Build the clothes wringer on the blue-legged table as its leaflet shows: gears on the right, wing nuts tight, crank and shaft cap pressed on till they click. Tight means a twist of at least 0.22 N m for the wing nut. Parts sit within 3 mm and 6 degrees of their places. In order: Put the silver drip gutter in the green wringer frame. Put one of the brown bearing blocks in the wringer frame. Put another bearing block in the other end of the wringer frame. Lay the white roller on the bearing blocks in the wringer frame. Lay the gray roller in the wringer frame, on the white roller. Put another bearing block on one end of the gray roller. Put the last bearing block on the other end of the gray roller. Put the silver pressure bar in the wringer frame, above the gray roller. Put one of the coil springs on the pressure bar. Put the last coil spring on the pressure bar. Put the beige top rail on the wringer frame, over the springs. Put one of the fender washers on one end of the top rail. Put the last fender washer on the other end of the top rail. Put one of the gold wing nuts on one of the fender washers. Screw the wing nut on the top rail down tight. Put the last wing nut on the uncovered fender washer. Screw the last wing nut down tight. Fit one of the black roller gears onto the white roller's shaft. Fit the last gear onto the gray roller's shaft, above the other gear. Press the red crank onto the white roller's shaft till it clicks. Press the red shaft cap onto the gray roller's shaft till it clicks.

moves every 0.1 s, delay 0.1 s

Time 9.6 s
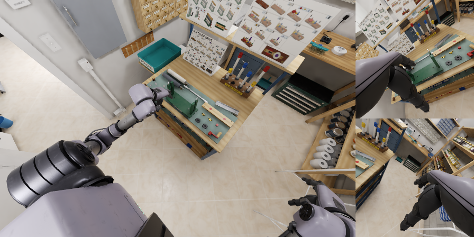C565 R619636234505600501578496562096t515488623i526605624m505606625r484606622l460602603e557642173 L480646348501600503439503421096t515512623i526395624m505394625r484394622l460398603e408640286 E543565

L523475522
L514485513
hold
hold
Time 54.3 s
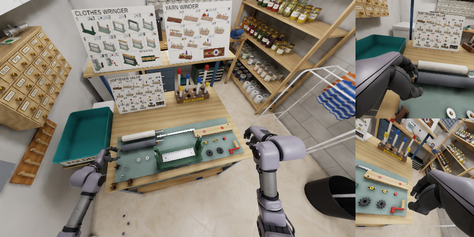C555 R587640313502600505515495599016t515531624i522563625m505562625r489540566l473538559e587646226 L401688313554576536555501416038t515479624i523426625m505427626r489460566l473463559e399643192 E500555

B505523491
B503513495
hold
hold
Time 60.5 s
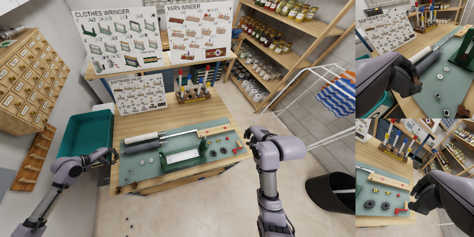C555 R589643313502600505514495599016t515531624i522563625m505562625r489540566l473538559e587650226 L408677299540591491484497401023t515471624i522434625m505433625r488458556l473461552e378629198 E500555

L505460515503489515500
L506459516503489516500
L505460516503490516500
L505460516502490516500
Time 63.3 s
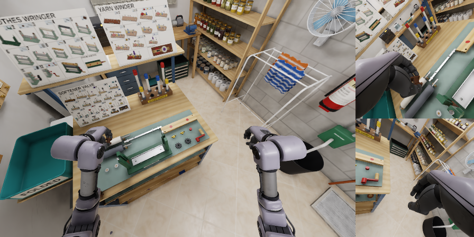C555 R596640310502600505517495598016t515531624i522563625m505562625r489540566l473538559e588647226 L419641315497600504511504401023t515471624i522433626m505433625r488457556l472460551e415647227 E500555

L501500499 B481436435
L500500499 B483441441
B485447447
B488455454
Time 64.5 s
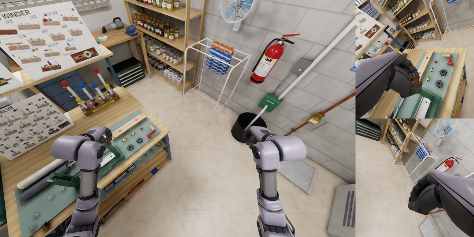C555 R590643316502600505513495599016t515531624i522563625m505562625r489540566l473538559e588650228 L412644314497600504515504401023t515471624i522433626m505433625r488457556l472460551e415650228 E500555

L498500500503494499500
L496501501505488498500
L496502501506484497500
L495502501507482497500i500506498
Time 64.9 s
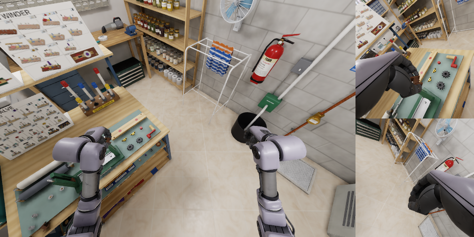C555 R589643308502600505514495599016t515531624i522563625m505562625r489540566l473538559e587649221 L410643308499600508525508404023t515471624i522433626m505433625r488457556l472460551e415651220 E500555

L494502500508481498500
L495503500507482498500t502489497i499507498m500505498
L495503501507482497500t502487497i499508498
L495502502508481497500t502486496m500506498
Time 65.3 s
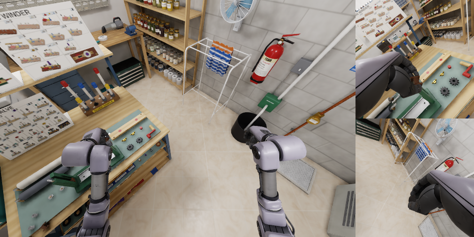C555 R589643308502600505514495599016t515531624i522563625m505562625r489540566l473538559e587649221 L408644309499598518550516415023t515471624i522434625m505433625r488457556l472460551e423654218 E500555

L495502501508481498500t501491498i500506499m500503499
L495502501507482498500t501490498
L495503501507482497500t501489497i499507498m500504499
L495503501507481497500t501491498i500506498
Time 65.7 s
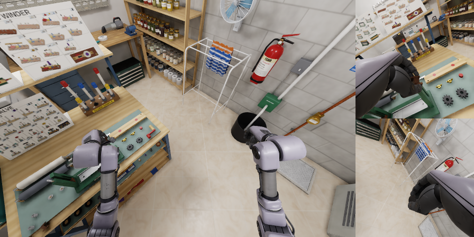C555 R589643308502600505514495599016t515531624i522563625m505562625r489540566l473538559e587649221 L405645310497596529571522433023t515471624i522434625m505433625r488457556l472460551e431656217 E500555

L496503501507482498500
L495502501508482498500t501490498
L495502501508481497500t501491498m500503499
L495502501507481497500
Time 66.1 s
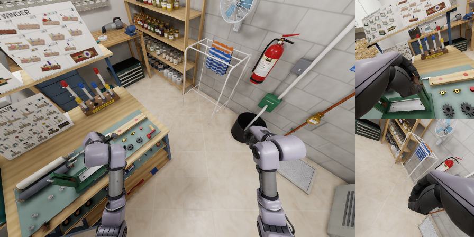C555 R589643308502600505514495599016t515531624i522563625m505562625r489540566l473538559e587649221 L403646310492592538587525457023t515472624i522434625m505433625r488457556l472460551e438657217 E500555

L496502502507482497500
L496503501507482498500
L496503501507482498500
L496502502508482497500
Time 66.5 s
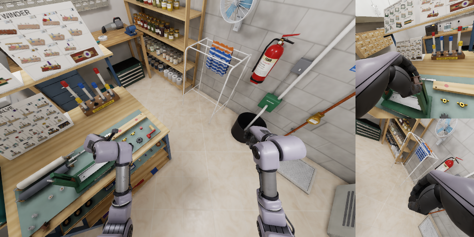C555 R589643308502600505514495599016t515531624i522563625m505562625r489540566l473538559e587649221 L401647311485589544596524484023t515472624i522434625m505433625r488457556l472460551e443656219 E500555

L495502502508482497500
L495502501507481497500
L496502501507481497500
L496502502507481497500
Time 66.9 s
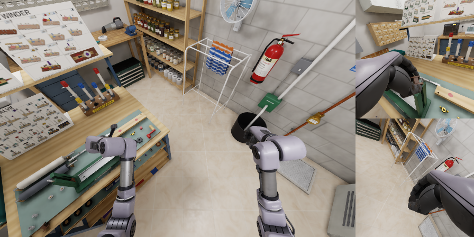C555 R589643308502600505514495599016t515531624i522563625m505562625r489540566l473538559e587649221 L399647312476584548597520513023t515472624i522434625m505433625r488457556l472460551e446655222 E500555

L496502502507482498500
L496502502507482497500
L496503502507482497500
L495502502507482497500
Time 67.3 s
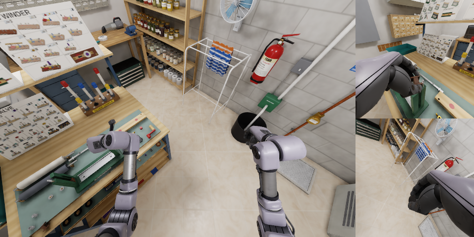C555 R589643308502600505514495599016t515531624i522563625m505562625r489540566l473538559e587649221 L397648313467580549591513540023t515472624i522434625m505433625r488457556l472460551e447653228 E500555

L495502502507482497500
L496503502507482497500
L496510502507484498500
L497518502505487498500
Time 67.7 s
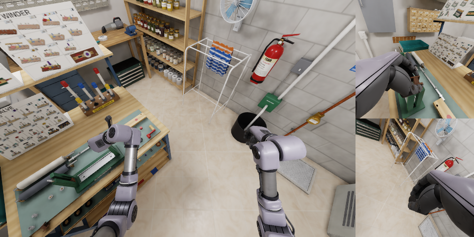C555 R589643308502600505514495599016t515531624i522563625m505562625r489540566l473538559e587649221 L395649313457577548578504563023t515472624i522434625m505433625r488457556l472460551e446650234 E500555

L498525501503492498500t501489497
L499524500
L500516499
Lt501491498
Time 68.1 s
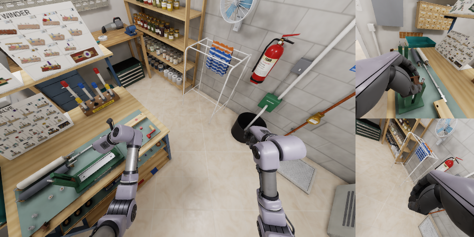C555 R589643308502600505514495599016t515531624i522563625m505562625r489540566l473538559e587649221 L394659314454576546571500570023t515471624i522434625m505433625r488457556l472460551e445650235 E500555

L500500501
hold
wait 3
L499499500
hold
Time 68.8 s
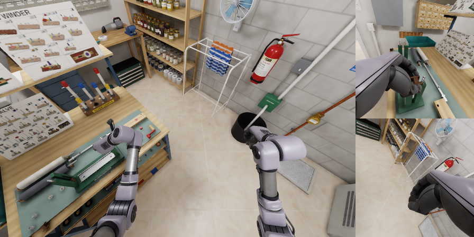C555 R589643308502600505514495599016t515531624i522563625m505562625r489540566l473538559e587649221 L394659314454576547571500570023t515472624i522434625m505433625r488457556l472460551e445650234 E500555

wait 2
L500500501
L501500501
L501502501
L501505500
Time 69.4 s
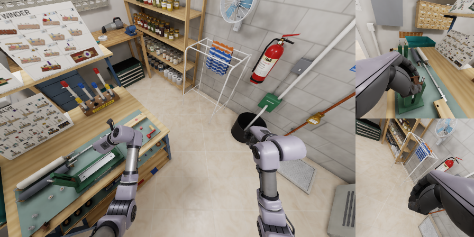C555 R589643308502600505514495599016t515531624i522563625m505562625r489540566l473538559e587649221 L394659314454576547571500570023t515472624i522434625m505433625r488457556l472460551e445650234 E500555

L500507500
L500506500
L500504500
hold
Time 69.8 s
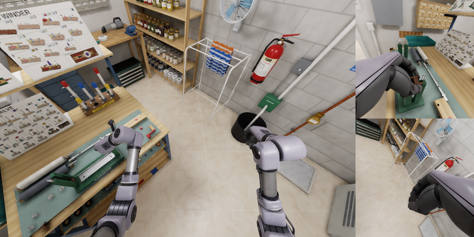C555 R589643308502600505514495599016t515531624i522563625m505562625r489540566l473538559e587649221 L394661314454576547571500570023t515472624i522434625m505433625r488457556l472460551e445650234 E500555

hold
hold
L500511500
L500523500
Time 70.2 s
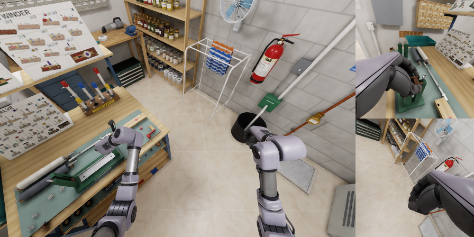C555 R589643308502600505514495599016t515531624i522563625m505562625r489540566l473538559e587649221 L394662314454576547571500570023t515472624i522434625m505433625r488457556l472460551e445651234 E500555

L500532499499501500500
L500534499
L500535500
L500536500t501488497i500507499m500505499
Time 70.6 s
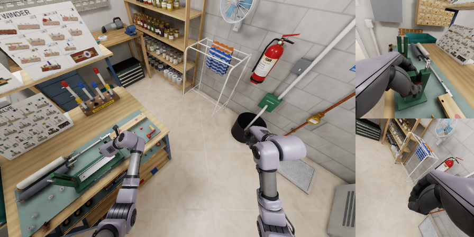C555 R589643308502600505514495599016t515531624i522563625m505562625r489540566l473538559e587649221 L394675314454576546572501570023t515472624i522434625m505433625r488457556l472460551e445652231 E500555

L500535500t501487496i499508498m500505498
L500533499t502486496m500506498
L500528499500500500500
L500521500
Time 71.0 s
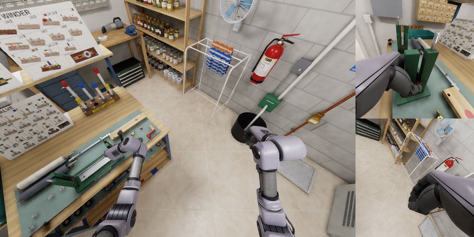C555 R589643308502600505514495599016t515531624i522563625m505562625r489540566l473538559e587649221 L394690314454576546572501570023t515471624i522434625m505434625r488457556l472460551e445652230 E500555

L500511500m500505498
Lt501491498i500506499m500503499
hold
hold
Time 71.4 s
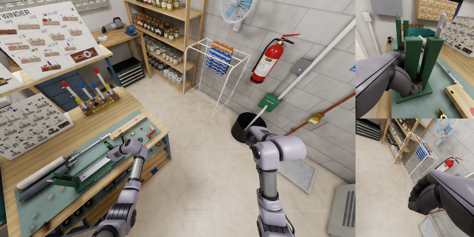C555 R589643308502600505514495599016t515531624i522563625m505562625r489540566l473538559e587649221 L394694314454576546572501570023t515471624i522434625m505433625r488457556l472460551e445652230 E500555

Lt500493498i500504498m500502499
Lt500497500i500501500m500501500
Lt501500500i500499500m500499500
Lt500501500
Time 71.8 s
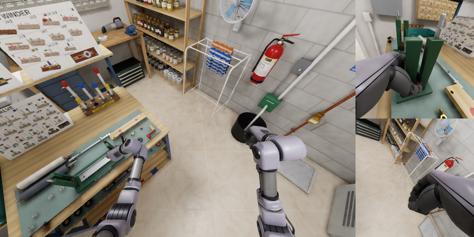C555 R589643308502600505514495599016t515531624i522563625m505562625r489540566l473538559e587649221 L394694314454576546572501570025t515472625i522433626m505433626r488457556l472460551e445652230 E500555

Li500499500m500499500
Lt500501500i500499500m500499500
Lt500503500i500497500m500497500
Li500497500
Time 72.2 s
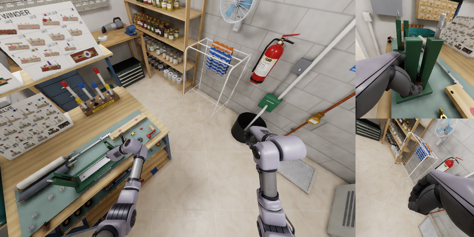C555 R589643308502600505514495599016t515531624i522563625m505562625r489540566l473538559e587649221 L394694314454576546572501570028t515474625i522432626m505431626r488457556l472460551e445652230 E500555

Lt500503500r500501502l500501502
Lr500502506l501502505
L501499499r500503507l501503506
L506490494r500502506l500501505
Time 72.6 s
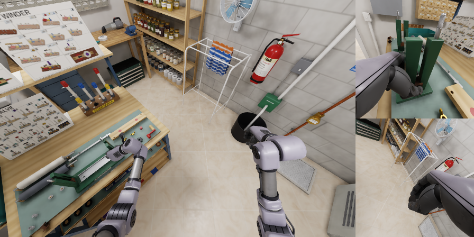C555 R589643308502600505514495599016t515531624i522563625m505562625r489540566l473538559e587649221 L394694314454576546572501570033t515477625i523429626m505429626r488459560l473461554e445652230 E500555

L512481487r500501504l500500504
L516476479499503500500
L515475474497507500500t500501500i500499500m500499500
L506477469494512500500t500505500i500496500m500496500r500500501
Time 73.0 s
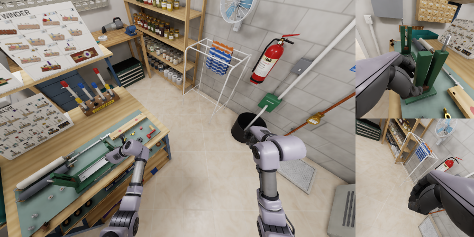C555 R589643308502600505514495599016t515531624i522563625m505562625r489540566l473538559e587649221 L399686308456577547574501568033t515477625i523429626m505429626r489460565l473462559e448654224 E500555

L495479469492515501500t500508500i501493500m500492500
L481478475491516501500t500509500i501491500m500491500
L471475485491516500500
L464472497491516500500
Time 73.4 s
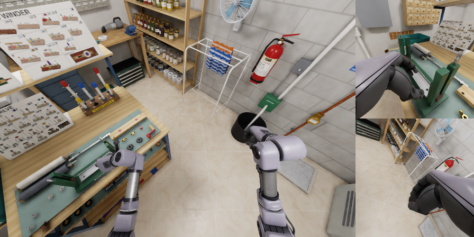C555 R589643308502600505514495599016t515531624i522563625m505562625r489540566l473538559e587649221 L396677296466582546586508550051t515486625i523420626m505420626r489460566l473462559e447658210 E500555

L462471505491517501500
L463471512491517501500
L467474516492516501500
L469477520492517501500
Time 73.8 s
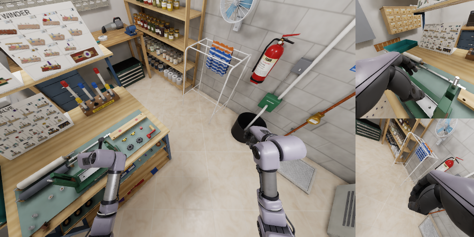C555 R589643308502600505514495599016t515531624i522563625m505562625r489540566l473538559e587649221 L381665299476587543596513526054t515487625i524419626m505419626r489460566l473462559e428657208 E500555

L472481521491516500500
L476484518492513500500
L481487514494511500500
L488493507496506500500
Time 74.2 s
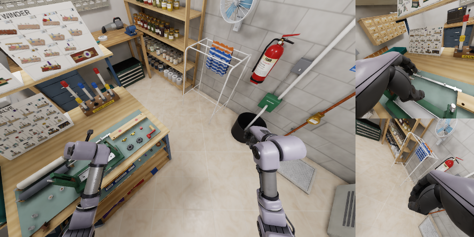C555 R589643308502600505514495599016t515531624i522563625m505562625r489540566l473538559e587649221 L370658306485592536599515503054t515487625i524419626m505419626r489460566l473462559e411651214 E500555

L495497502
L501499500500500500500
L501500500
hold
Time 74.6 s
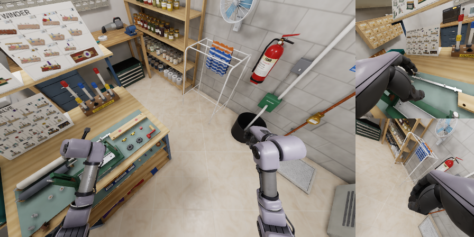C555 R589643308502600505514495599016t515531624i522563625m505562625r489540566l473538559e587649221 L368656307486593535599515499054t515487625i524419626m505419626r489460566l473462559e407648215 E500555

hold
hold
L500501500
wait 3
B499503500
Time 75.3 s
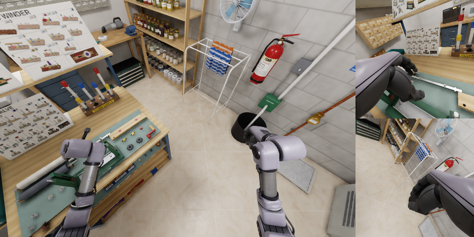C555 R589643308502600505514495599016t515531624i522563625m505562625r489540566l473538559e587649221 L368657307486593535599515499054t515487625i524419626m505419626r489460566l473462559e407649215 E500555

B494512500
B488523500
B481535500
B476545500
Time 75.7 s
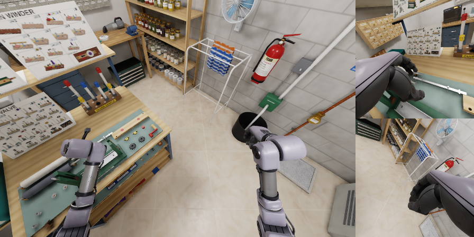C555 R589636310502600505514495599016t515531624i522563625m505562625r489540566l473538559e588642224 L368650311486593535599515499054t515487625i524419626m505419626r489460566l473462559e408642219 E500555

B473552500
B470556500
B469558500
B471554500
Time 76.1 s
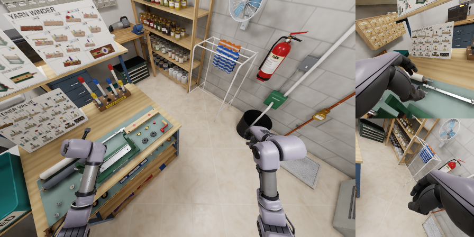C555 R587644314502600505514495599016t515531624i522563625m505562625r489540566l473538559e589650228 L367657313486593535599515499054t515487625i524419626m505419626r489460566l473462559e409649222 E500555

B474550500
B478542500
B482533500
B489520500
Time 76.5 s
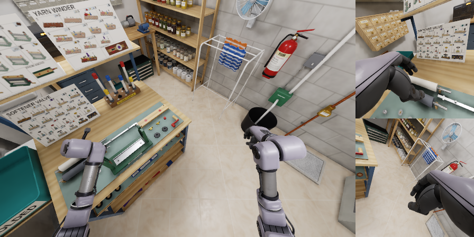C554 R586640314502600505514495599016t515531624i522563625m505562625r489540566l473538559e586646228 L366653314486593535599515499054t515487625i524419626m505419626r489460566l473462559e406645222 E500555

B495509500
hold
hold
hold
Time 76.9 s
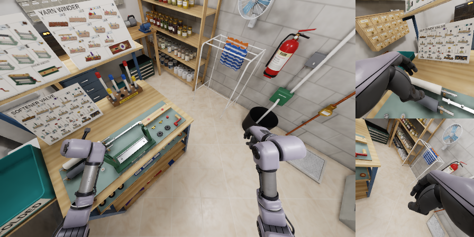C555 R590641314503600505515495599016t515531624i522563625m505562625r489540566l473538559e587647227 L369655315486593535599515499054t515487625i524419626m505419626r489460566l473462559e407646222 E500555

hold
hold
hold
L493507500498504500500
L486514500495509500500
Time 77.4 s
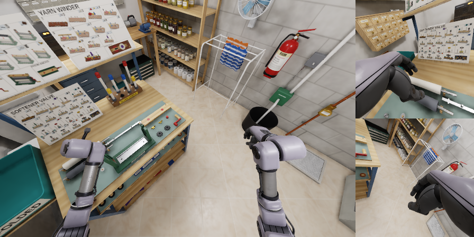C555 R589641314502600505514495599016t515531624i522563625m505562625r489540566l473538559e587647227 L369655315486593535599515499054t515487625i524419626m505419626r489460566l473462559e407646222 E500555

L479519500493513500500
L477522500492515500500
L476523500492516500500
L476525500491517500500
